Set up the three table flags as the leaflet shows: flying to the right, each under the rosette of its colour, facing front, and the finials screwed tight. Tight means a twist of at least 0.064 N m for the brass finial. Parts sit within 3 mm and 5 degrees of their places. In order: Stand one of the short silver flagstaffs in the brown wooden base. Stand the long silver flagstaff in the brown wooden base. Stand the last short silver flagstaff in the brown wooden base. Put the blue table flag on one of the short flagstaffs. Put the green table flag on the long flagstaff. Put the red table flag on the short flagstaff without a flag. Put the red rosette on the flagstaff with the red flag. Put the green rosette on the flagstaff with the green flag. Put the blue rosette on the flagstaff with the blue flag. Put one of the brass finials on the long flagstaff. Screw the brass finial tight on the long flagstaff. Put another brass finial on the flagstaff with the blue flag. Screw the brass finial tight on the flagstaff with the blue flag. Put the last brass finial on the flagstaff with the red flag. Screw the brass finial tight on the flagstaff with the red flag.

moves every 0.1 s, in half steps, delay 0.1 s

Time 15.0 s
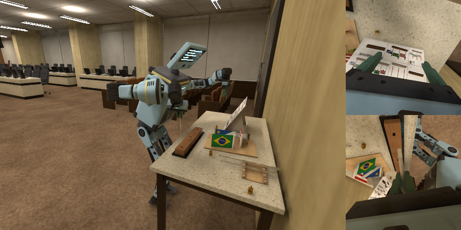C518 R512586486516581556404501527011e427542463 L622580631502600500543500590110e592558693

hold
hold
L498496500
R502516500
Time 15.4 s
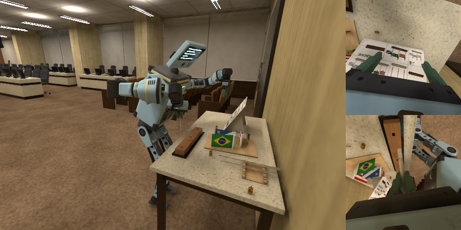C518 R512587486516581557404500527011e427542463 L623581631501600500543499590110e592559693

R506554502
R508586504500502500500
R504596502
R500586500
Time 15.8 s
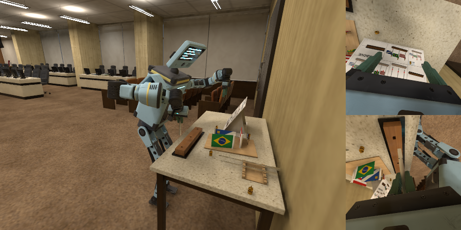C518 R513597486516581557404500527011e428544462 L623581631501600500543500590110e592559693

R500562498
R500538498 L500500500
R500516500498500500500
R500506500
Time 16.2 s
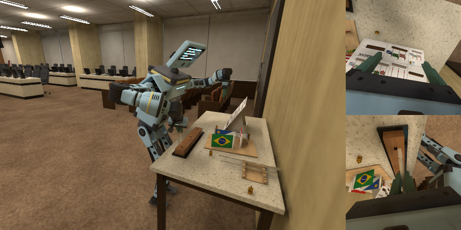C518 R513612486516581557404500528011e430547461 L623580631501600500543499590110e592559693

hold
hold
R510502504500496500500
R518506506500492500500
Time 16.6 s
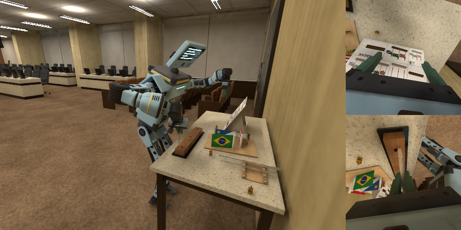C518 R513613486516581556404500527011e431547461 L623581631501600500543499590110e592559693

R520510506498492500500
R514512504498494500500
R508512502500496500500
R502510502
